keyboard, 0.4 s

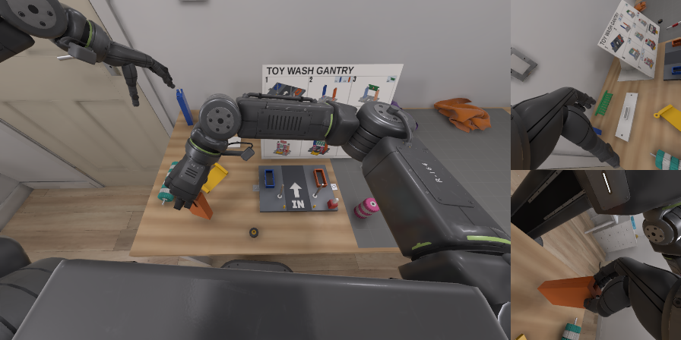R -150 358 166, -40 91 13, -32 0 -95, 17, tips 13 23 104, 19 53 105, 5 53 105, -8 34 50, -18 34 45. L -251 246 392, 0 100 0, -62 0 -79, 81, tips 13 10 103, 18 -89 104, 3 -90 105, -11 -90 102, -24 -88 86. Base. Head 3 56. Camera 513, 0 83 55, 100 0 0

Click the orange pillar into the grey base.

R> a2 r5 w18 e4 x15 ring 0 1 -2 little 0 1 -2
